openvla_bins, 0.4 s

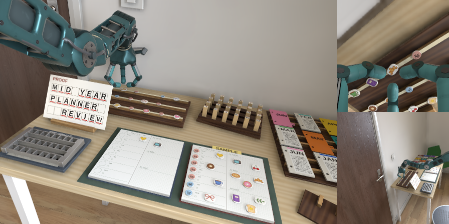R -168 -98 855, -8 86 51, 20 52 -83, 26, tips 0 -21 137, 18 11 137, -18 10 137. Base. Camera 410, 8 -85 -51

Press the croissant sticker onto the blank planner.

128 133 132 129 125 133 44 128 128 128 128 128 128 128 128 128 128 128 128
